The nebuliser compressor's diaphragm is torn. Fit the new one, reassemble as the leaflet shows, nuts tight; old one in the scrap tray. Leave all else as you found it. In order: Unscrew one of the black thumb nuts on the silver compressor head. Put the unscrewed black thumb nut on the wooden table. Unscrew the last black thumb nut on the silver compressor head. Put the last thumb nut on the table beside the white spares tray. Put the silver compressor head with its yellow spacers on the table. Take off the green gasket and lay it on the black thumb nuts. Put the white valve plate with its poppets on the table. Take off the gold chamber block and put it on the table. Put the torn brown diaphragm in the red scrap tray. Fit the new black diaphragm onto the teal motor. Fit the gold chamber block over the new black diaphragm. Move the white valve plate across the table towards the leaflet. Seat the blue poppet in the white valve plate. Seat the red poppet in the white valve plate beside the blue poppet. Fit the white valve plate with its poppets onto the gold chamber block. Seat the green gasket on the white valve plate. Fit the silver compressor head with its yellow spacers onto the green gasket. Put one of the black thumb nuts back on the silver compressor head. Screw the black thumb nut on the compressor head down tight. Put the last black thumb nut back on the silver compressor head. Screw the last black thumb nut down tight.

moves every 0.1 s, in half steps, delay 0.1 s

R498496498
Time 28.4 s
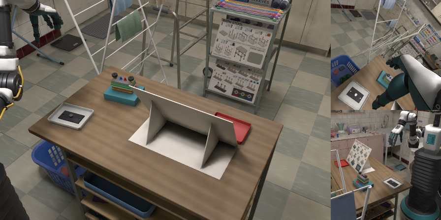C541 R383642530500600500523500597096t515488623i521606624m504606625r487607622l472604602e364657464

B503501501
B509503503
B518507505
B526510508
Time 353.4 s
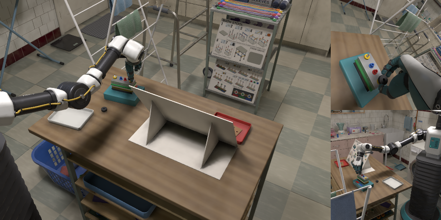C541 R457715561500600500486500599025t515527624i524566625m506567625r490540565l478539559e413676477

R494496498500584498500t501511497r500500497l501501497
R494496500500594500500t503512497i500494499m500496499r500500497
R494496502500604500500l500500498
R494496502500612500500r500500497l500500498
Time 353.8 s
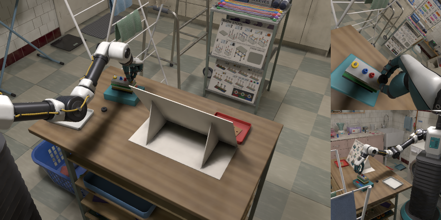C541 R457715560500600499545501589020t513529624i524565625m506564624r490540562l479540556e409688473

R494496502500616498500l500500498
R496496502500606498500t505512497r500501497l500501498
R496496502500592498500r500501497l500501498
R496496500500580498500
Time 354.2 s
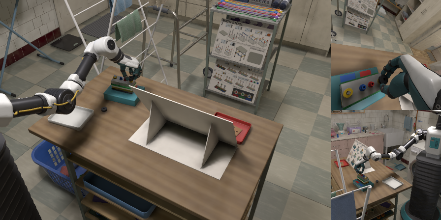C541 R457715560499600500594501534020t512529624i524564625m506563624r490541558l478541553e397687482

R496494500500556498500t503506499i499498500m500499500r500499500
Rt500499500i500501500m500501500r500499502l500499501
R498494500500504498500t500497500i500502500m500502500
R498494500500496500500t501496500i500504500m500504500
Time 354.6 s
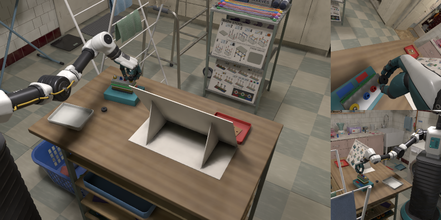C541 R457715561500600500600500503022t512528624i524565625m506565624r490540558l478540553e393678490

R496494498500476500500t501497500i500504500
R496492496500450500500i500503500
R498492494500430500500t501499500i500502500m500502500r500500503l501500503
R500492496500414500500t502499500r500500504l501499504
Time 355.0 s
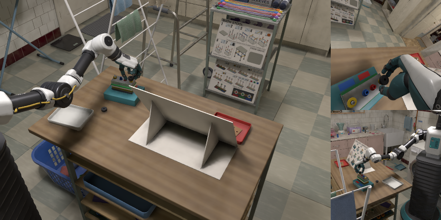C541 R457714561500600500597500526029t512524624i524569625m506568625r490540559l478540553e394683486

R500494498500396500500i500501500r500499503l500500503
R498496498500386500500m500501501r500500502l500500503
R498496498502388500500r500500502
R496496498502394502500t501500500r500500502
